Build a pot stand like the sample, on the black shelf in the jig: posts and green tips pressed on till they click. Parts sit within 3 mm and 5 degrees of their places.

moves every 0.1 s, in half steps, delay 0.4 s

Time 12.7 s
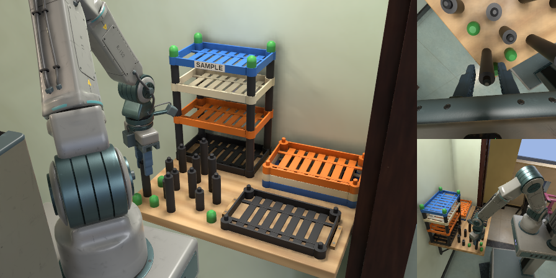C528 R457658504499600500554500416035e437529466

hold
R501504504
R501502504
R501488504
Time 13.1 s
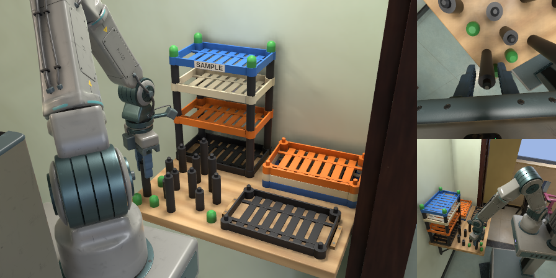C528 R457659504500600500554500416022e437530467

R504472503
R510450500
R519434495500498500500e495438414
R538432488500494500500
R554440480500490498500
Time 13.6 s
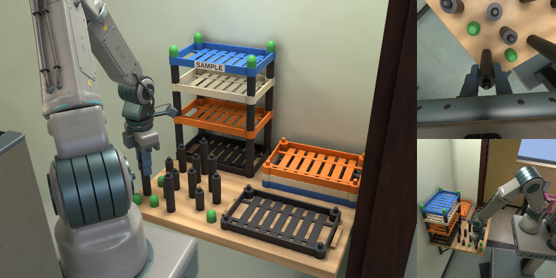C528 R457656504500600500554500416022e437528465

R573452471501486496500
R587464463503480494500
R594478456503478496500
R597492451500478498500
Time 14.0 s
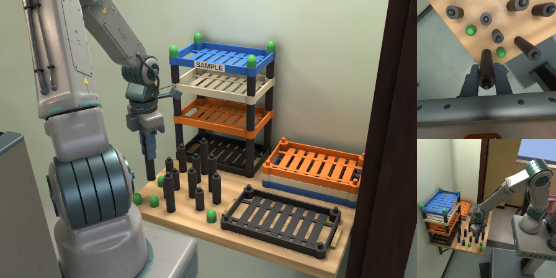C528 R464642501500600501557501418022e439520455

R594502444498478500500
R590510442496478501500
R585516437496480501500
R581522436496484501500
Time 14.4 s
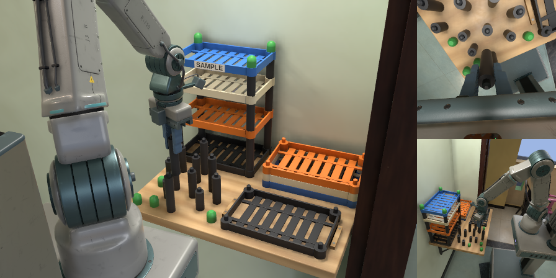C528 R483636491502600503569501428022e450515448

R571530438
R559534447e529488470
R540534464
R521530481
